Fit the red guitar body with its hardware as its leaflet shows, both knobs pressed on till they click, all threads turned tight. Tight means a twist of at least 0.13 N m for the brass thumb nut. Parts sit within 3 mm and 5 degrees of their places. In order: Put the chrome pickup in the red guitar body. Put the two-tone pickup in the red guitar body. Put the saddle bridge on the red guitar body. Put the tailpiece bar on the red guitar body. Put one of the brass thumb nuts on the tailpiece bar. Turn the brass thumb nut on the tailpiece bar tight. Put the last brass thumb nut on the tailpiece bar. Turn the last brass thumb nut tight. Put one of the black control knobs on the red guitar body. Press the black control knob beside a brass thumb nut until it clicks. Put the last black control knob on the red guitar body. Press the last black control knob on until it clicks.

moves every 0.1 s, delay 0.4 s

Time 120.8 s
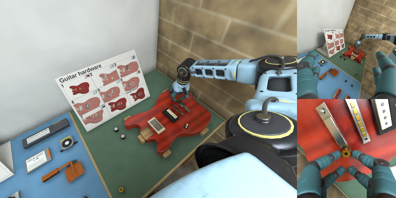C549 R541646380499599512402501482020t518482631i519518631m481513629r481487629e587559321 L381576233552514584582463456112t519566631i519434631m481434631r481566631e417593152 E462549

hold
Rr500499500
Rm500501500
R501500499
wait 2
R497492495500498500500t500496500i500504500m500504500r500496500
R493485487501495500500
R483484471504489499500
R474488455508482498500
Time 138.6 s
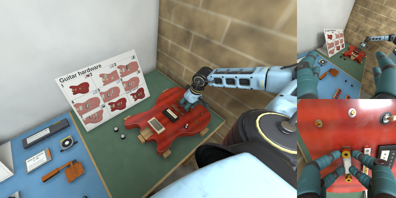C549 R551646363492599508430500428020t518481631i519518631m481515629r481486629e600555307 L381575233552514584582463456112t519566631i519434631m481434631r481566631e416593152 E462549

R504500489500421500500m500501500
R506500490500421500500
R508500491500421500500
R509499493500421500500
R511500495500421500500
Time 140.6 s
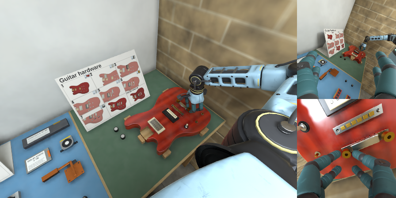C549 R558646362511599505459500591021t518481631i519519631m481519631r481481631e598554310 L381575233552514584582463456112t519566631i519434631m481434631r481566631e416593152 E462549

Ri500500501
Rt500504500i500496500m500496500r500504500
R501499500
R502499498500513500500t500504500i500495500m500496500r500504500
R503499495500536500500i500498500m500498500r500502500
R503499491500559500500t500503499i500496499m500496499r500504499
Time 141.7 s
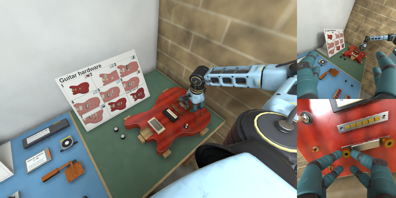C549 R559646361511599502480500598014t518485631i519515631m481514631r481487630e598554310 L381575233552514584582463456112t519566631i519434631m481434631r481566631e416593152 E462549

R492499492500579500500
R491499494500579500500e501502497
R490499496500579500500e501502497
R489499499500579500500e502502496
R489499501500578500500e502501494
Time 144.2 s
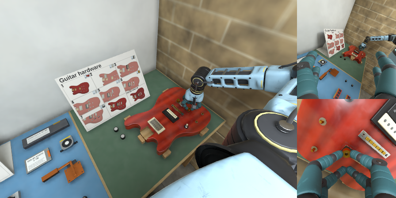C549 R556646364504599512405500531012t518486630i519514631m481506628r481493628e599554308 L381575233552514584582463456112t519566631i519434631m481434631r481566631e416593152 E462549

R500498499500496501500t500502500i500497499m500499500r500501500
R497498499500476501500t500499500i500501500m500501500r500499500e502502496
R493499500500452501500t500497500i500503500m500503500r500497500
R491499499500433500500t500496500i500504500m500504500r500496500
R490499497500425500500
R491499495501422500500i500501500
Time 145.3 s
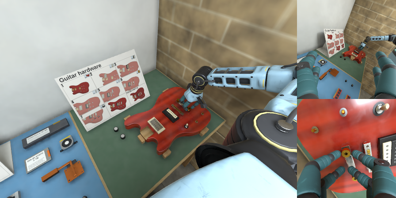C549 R552645363493599510417500445021t518481631i519518631m481511629r481489628e600554307 L381575233552514584582463456112t519566631i519434631m481434631r481566631e416593152 E462549

R502499489500421501500
R504500489500421500500
R506500490500421500500r500499500
R508499491500421500500
R510500492500421500500
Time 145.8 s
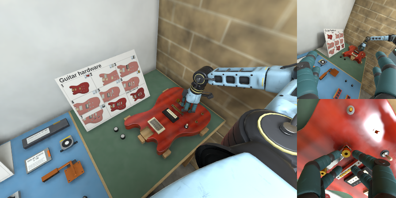C549 R550645359488599499510500401021t518481631i519519631m481518631r481482631e599554308 L381575233552514584582463456112t519566631i519434631m481434631r481566631e416593152 E462549

R511499495500421500500
R511500497500422500500
R511499500500422500500
R511500502500421500500
R510499505500421500500
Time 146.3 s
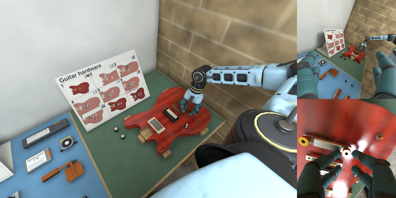C549 R553645356495599489593500463021t518481631i519519631m481519631r481481631e598554310 L381575233552514584582463456112t519566631i519434631m481434631r481566631e416593152 E462549

R509500507500421500500
R507499508500421500500e501503498 Le501500500
R505500509500421500500
R503499510500422500500
R500500510500422500500
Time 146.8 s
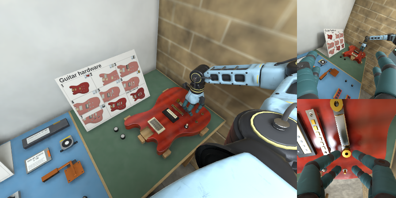C549 R557645356508599491576500565021t518481631i519519631m481519631r481481631e597554311 L381575233552514584582463456112t519566631i519434631m481434631r481566631e416593152 E462549

R498500509500426500500
R498499506501445500500
R499499504
hold
R500500500500497500500
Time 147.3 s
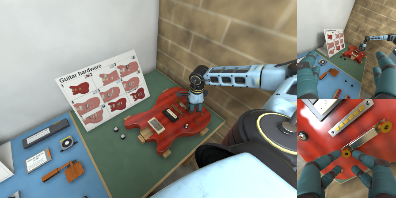C549 R559646361511599502478500598021t518481631i519519631m481519631r481481631e598554310 L381576233552514584582463456112t519566631i519434631m481434631r481566631e416593153 E462549

hold
hold
R501499499
R501499499t500505500i500495500m500496500r500505500
hold
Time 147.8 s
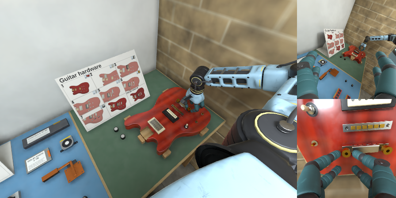C549 R558646362510599507443500582021t518481631i519519631m481519631r481481631e598554309 L381576233552514584582463456112t519566631i519434631m481434631r481566631e416593153 E462549

R501499497500513500500t500505500m500495500
R503500494500536500500t500501500i500499500m500499500r500501500
R503500491500558500500t500504498i500494498m500495498r500505498
R502500489500572500500t500507497i500489496m500491496r500510496
R500500488500577500500t500508496i500487494m500489495r500511495
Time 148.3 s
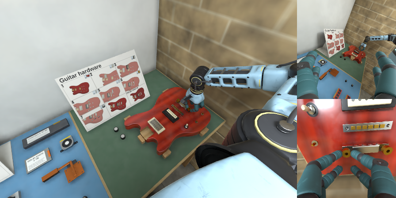C549 R558646362510599507445500584014t518485631i519516631m481515631r481485631e598554309 L381576233552514584582463456112t519566631i519434631m481434631r481566631e416593153 E462549

R498499488500578500500t500509497i500486495m500491497r500509497
R496499489500578500500r500505498
R494499490500578500500
R492499492500579500500e499502499
R491499494500579500500e500502498
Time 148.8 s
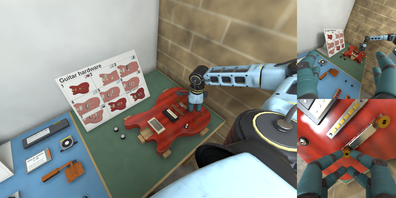C549 R559646358511599496533500595012t518486630i519514631m481507627r481494628e597554310 L381576233552514584582463456112t519566631i519434631m481434631r481566631e416593152 E462549

R490499496500579500500e501502497
R490499498500579500500e502502497
R490500501500579500500e503501496
R491500503500579500500e503501495
R492499505500578501500
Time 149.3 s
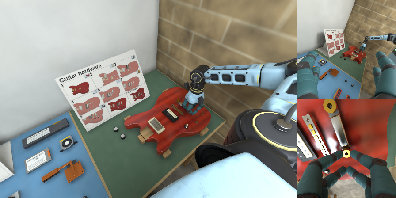C549 R555645355502599488599500515012t518486631i519514631m481506628r481494628e598554310 L381575233552514584582463456112t519566631i519434631m481434631r481566631e416593152 E462549

R493499507500578501500
R495499508500579501500
R497499509500579500500
R499499510500579500500
R502499510500579500500
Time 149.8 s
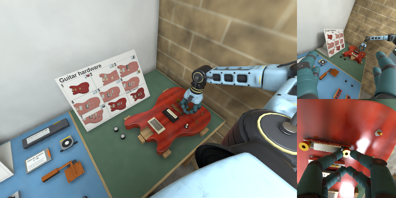C549 R551646357490599493560500420012t518486631i519514631m481506628r481494628e599555309 L381575233552514584582463456112t519566631i519434631m481434631r481566631e416593152 E462549

R504499509500579500500e501502495
R506499508500579500500
R508499507500579500500
R510500505500579500500
R510499503501579500500
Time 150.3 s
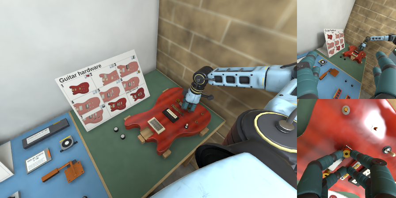C549 R551646362489599505456500410012t518486631i519514631m481506628r481494628e600554307 L381575233552514584582463456112t519566631i519434631m481434631r481566631e416593152 E462549

R511499500501579500500
R510499499501566500500
R506499499500543500500
hold
R501499499
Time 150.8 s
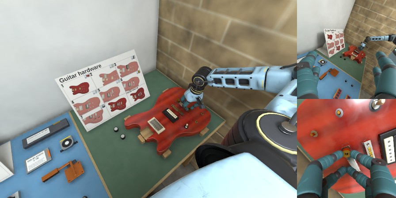C549 R555646364500599512400500497012t518486631i519514631m481506628r481494628e600554308 L381575233552514584582463456112t519566631i519434631m481434631r481566631e416593152 E462549

hold
hold
R500500499501500501500t500506498i500490496m500497499r500503499
R500500499501496501500t500502500i500497499m500499500r500501500
R497500500501476501500t500499500i500501500m500501500r500499500
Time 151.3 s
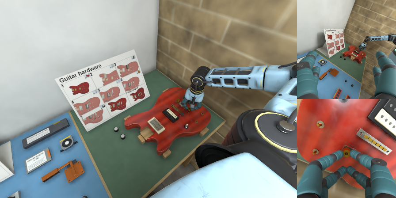C549 R556646364504599511406500534012t518486631i519514631m481506628r481494628e599554308 L381575233552514584582463456112t519566631i519434631m481434631r481566631e416593153 E462549

R493499500500452500500t500497500i500503500m500503500r500497500e501502496
R491500499500433500500t500496500i500504500m500505500r500496500e502503496
R490499498500425500500m500504500r500496500
R491500495501422500500
R491500493501422500500m500504501r500496501
R493500491501421500500m500506502r500494502
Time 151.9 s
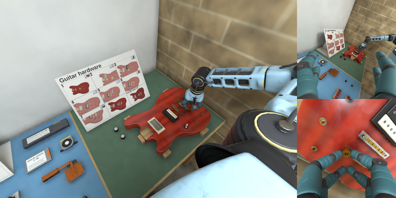C549 R555646364500599512400500505016t518484631i519516631m481508628r481492628e600554307 L381575233552514584582463456112t519566631i519434631m481434631r481566631e416593153 E462549

R494499490501421500500m500506502r500494502
R497499489500421500500m500505502r500495502
R499499488500421500500
R502500488500421500500r500498501e497502503
R504500489501421500500e497502503
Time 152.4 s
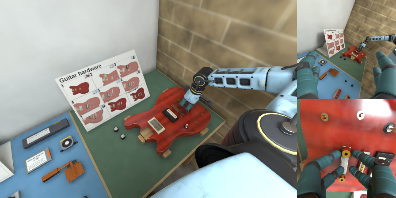C549 R551646362489599507448500415021t518481631i519519631m481515630r481486629e600554307 L381576233552514584582463456112t519566631i519434631m481434631r481566631e416593153 E462549

R506500490501421500500m500501500r500499500e497503503
R508500491500421500500
R509499493500421500500
R511500495500422500500
R511500498500422500500
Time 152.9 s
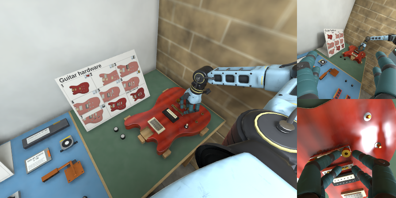C549 R551645358489599494551501414021t518482631i519519631m481518631r481482631e599554309 L381575233552514584582463456112t519566631i519434631m481434631r481566631e416593153 E462549

R512500500500422500500
R511499502500421499500
R510499505501421500500
R509499506501421500500
R507499508501421500500
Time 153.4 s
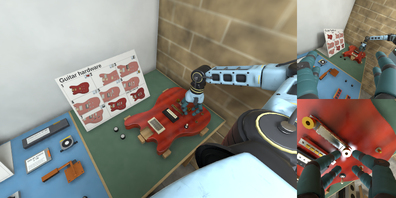C549 R555646355500599488600501505021t518481631i519519631m481519631r481481631e598554310 L381575233552514584582463456112t519566631i519434631m481434631r481566631e416593152 E462549

R505500509500422499500
R503500510500422499500e502502497
R500500510500421499500
R498499510501425500500
R497499506500445500500
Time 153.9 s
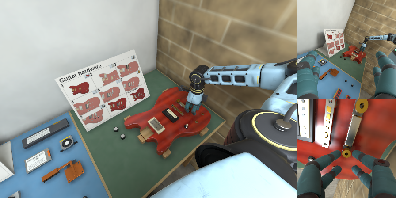C549 R559646358510599496541500591021t518481631i519519631m481519631r481481631e598554310 L381575233552514584582463456112t519566631i519434631m481434631r481566631e416593152 E462549

Ri500497499
R494498498500487500500i500497499
hold
R493498495i500496499
hold
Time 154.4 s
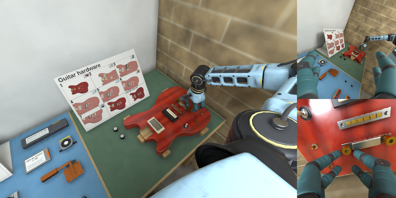C549 R559645362510599507449499586023t518481631i519521632m481519631r481481631e597553309 L381574233552514584582463456112t519566631i519434631m481434631r481566631e415592152 E462549

hold
Ri500496499
hold
Ri500496498
Rt500506500i500492499m500495500r500505500
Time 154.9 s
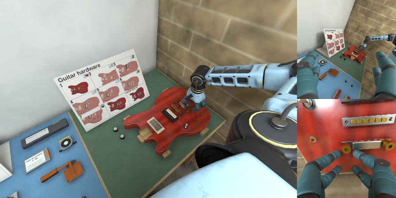C549 R559645363511599508444499583022t518481631i519520632m481519631r481481631e598553308 L381574233552514584582463456112t519566631i519434631m481434631r481566631e415592152 E462549

Ri500493499
R493499493499504502500m500495500
R494499490499524502500i500496499m500498500r500501500
R495499487499547502500t500505498i500490497m500494498r500506498
R496499485499565501500t501508497i500485495m500489496r500511496
R496499485499574501500t501510496i500482494m500488495r500512495
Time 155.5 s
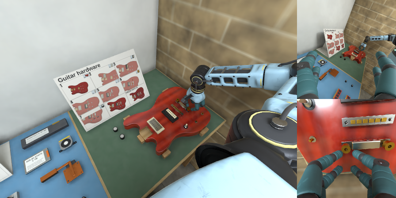C549 R559645363511599508445499583016t518487631i519519632m481515631r481485631e598553308 L381574233552514584582463456112t519566631i519434631m481434631r481566631e415592152 E462549

R495499487499578501500t501501499i500495499m500502501r500498501
R493499489500579501500t501500500i500497500
R491499491500580501500i500496500
R490499492500580501500i500495499
R490499494499580501500t501503499
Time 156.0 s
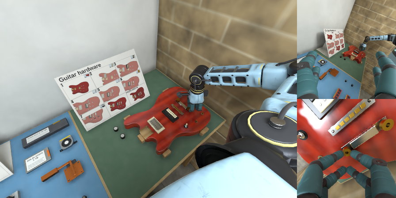C549 R559645359512599498521499598011t518487631i519515631m481507628r481493628e597553310 L381574234552514584582463456112t519566631i519434631m481434631r481566631e416592153 E462549

R490499495499579501500i500494499r500499501
R490500497499578501500t500503499i500494498
R490500499500578500500t500504499i500493498e503502496 Le500500500
R490499501500578500500
R491499505500579500500t500505498i500492497
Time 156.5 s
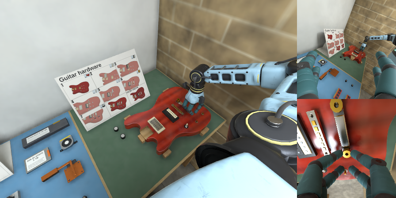C549 R555645355503599489597500526013t519486632i519515632m481512631r481488631e597553310 L381575233552514584582463456112t519566631i519434631m481434631r481566631e416592152 E462549

R493500509500579500500t501506498
R496500512500579500500t502507497
R499500513500579500500t502505498
R501500512500579501500t502505498i500494497
R504500511500579500500
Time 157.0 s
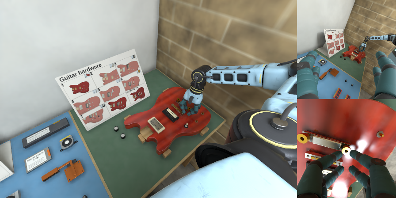C549 R551645356491599492569500427010t517486632i519513631m481512631r481487631e599553310 L382575234552514584582463456112t519566631i519434631m481434631r481566631e417592153 E462549

R507500510500578500500i500493497e502500495
R510501509500578500500e502501496
R512501507500578500500t502505498e501501497
R512502504500579500500e500501499
R512502502499579500500e498501501
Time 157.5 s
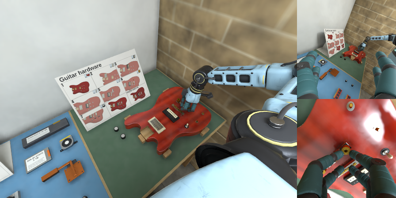C549 R550644361488599504468500405009t518487631i519512631m481512631r481487631e600552308 L382575233552514584582463456112t519566631i519434631m481434631r481566631e417592152 E462549

R512502501500579501500t501505499i500495499e498502502
R511503500500574500500e498502503
R508503500500554500500t499501500i500496499m500497499r500505498
R505503500500531500500t499503499i500493497m500492497r500509496
Ri500494498
